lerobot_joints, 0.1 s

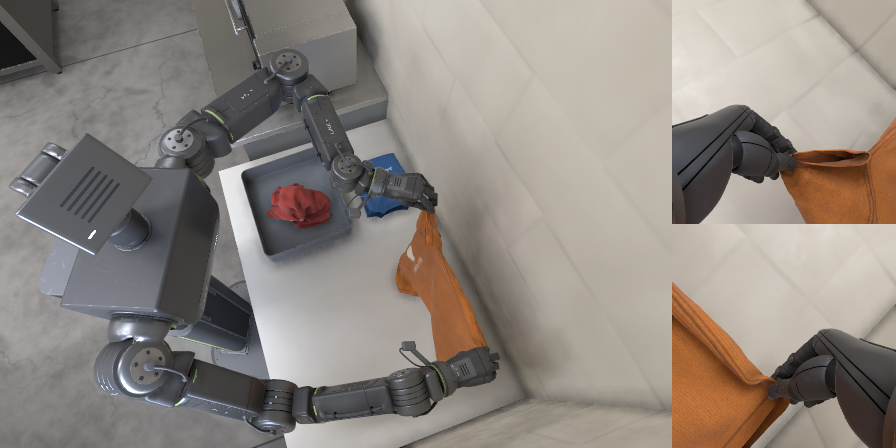R joints 37 13 -13 83 35 -41 -14, 715 -144 368, 60 23 -77, 71 29 64, 0, tips 13 33 106, 19 43 106, 3 43 107, -11 38 103, -23 39 92. L joints 84 57 -91 122 2 -55 88, 596 150 453, 68 -13 -72, -71 14 -69, 0, tips 12 -38 104, 19 -46 106, 3 -43 105, -10 -39 102, -23 -40 92. Torso joints 899. Base. Camera 448 -218 1208, -7 39 -92, 100 5 -5
{"right_j1.pos": 37.0, "right_j2.pos": 12.9, "right_j3.pos": -12.6, "right_j4.pos": 83.0, "right_j5.pos": 34.5, "right_j6.pos": -40.5, "right_j7.pos": -13.7, "right_grip.pos": 0, "right_thumb_x.pos": 13.4, "right_thumb_y.pos": 32.7, "right_thumb_z.pos": 106.0, "right_index_x.pos": 18.5, "right_index_y.pos": 43.4, "right_index_z.pos": 105.9, "right_middle_x.pos": 2.7, "right_middle_y.pos": 43.0, "right_middle_z.pos": 106.5, "right_ring_x.pos": -10.6, "right_ring_y.pos": 38.0, "right_ring_z.pos": 102.6, "right_little_x.pos": -22.8, "right_little_y.pos": 39.3, "right_little_z.pos": 92.1, "left_j1.pos": 83.7, "left_j2.pos": 56.8, "left_j3.pos": -91.3, "left_j4.pos": 122.4, "left_j5.pos": 2.1, "left_j6.pos": -54.7, "left_j7.pos": 87.7, "left_grip.pos": 0, "left_thumb_x.pos": 11.8, "left_thumb_y.pos": -38.2, "left_thumb_z.pos": 104.4, "left_index_x.pos": 18.6, "left_index_y.pos": -46.1, "left_index_z.pos": 106.3, "left_middle_x.pos": 2.8, "left_middle_y.pos": -43.4, "left_middle_z.pos": 105.3, "left_ring_x.pos": -10.4, "left_ring_y.pos": -38.6, "left_ring_z.pos": 102.4, "left_little_x.pos": -22.9, "left_little_y.pos": -39.7, "left_little_z.pos": 92.0, "t1.pos": 899.1, "forward.pos": 0.0, "left.pos": 0.0, "turn_left.pos": 0.0}

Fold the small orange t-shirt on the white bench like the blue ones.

{"right_j1.pos": 44.8, "right_j2.pos": 11.1, "right_j3.pos": -15.4, "right_j4.pos": 75.9, "right_j5.pos": 30.2, "right_j6.pos": -37.2, "right_j7.pos": -9.0, "right_grip.pos": 0, "right_thumb_x.pos": 21.9, "right_thumb_y.pos": 85.1, "right_thumb_z.pos": 67.1, "right_index_x.pos": 13.1, "right_index_y.pos": 12.4, "right_index_z.pos": 86.4, "right_middle_x.pos": 5.1, "right_middle_y.pos": 26.1, "right_middle_z.pos": 96.5, "right_ring_x.pos": -10.5, "right_ring_y.pos": 38.6, "right_ring_z.pos": 102.4, "right_little_x.pos": -22.7, "right_little_y.pos": 39.3, "right_little_z.pos": 92.1, "left_j1.pos": 88.7, "left_j2.pos": 54.3, "left_j3.pos": -90.0, "left_j4.pos": 115.9, "left_j5.pos": 7.0, "left_j6.pos": -53.2, "left_j7.pos": 85.3, "left_grip.pos": 0, "left_thumb_x.pos": 21.2, "left_thumb_y.pos": -83.5, "left_thumb_z.pos": 67.2, "left_index_x.pos": 14.9, "left_index_y.pos": -16.8, "left_index_z.pos": 89.0, "left_middle_x.pos": 4.7, "left_middle_y.pos": -28.3, "left_middle_z.pos": 96.4, "left_ring_x.pos": -10.3, "left_ring_y.pos": -39.3, "left_ring_z.pos": 102.4, "left_little_x.pos": -22.7, "left_little_y.pos": -40.0, "left_little_z.pos": 92.0, "t1.pos": 899.8, "forward.pos": -0.2, "left.pos": 0.0, "turn_left.pos": 0.0}
